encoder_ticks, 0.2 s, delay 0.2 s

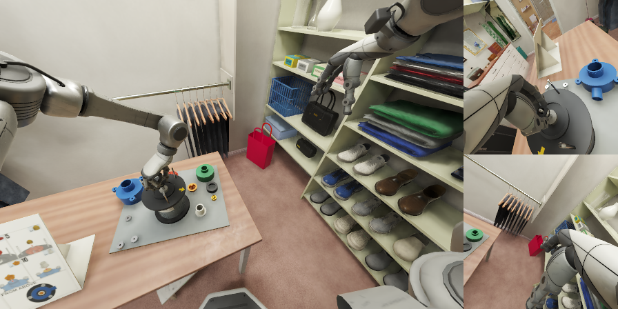R joints 64 84 -17 112 -94 100 -138, 499 -324 527, 0 0 -100, 100 0 0, 104, tips 9 -10 133, 25 112 135, 7 113 135, -11 113 131. L joints 102 42 -122 86 -65 88 -1, 542 215 203, 0 0 -100, 64 -77 0, 19, tips 16 -32 134, 27 -69 135, 9 -67 135, -11 -46 61. Torso joints 764. Base. Camera 137 -13 699, 73 -10 -68, -13 -99 0
2776,3006,1854,3327,982,3186,477,104,9,-10,133,25,112,135,7,113,135,-11,113,131,3211,2528,663,3029,1310,3052,2031,19,16,-32,134,27,-69,135,9,-67,135,-11,-46,61,764,0,0,2048

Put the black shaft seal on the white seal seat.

2772,3008,1855,3329,983,3184,478,104,9,-10,133,25,112,135,7,113,135,-11,113,131,3224,2519,653,3017,1327,3074,2019,24,16,-30,133,27,-72,135,10,-71,135,-11,-46,61,765,0,0,2048
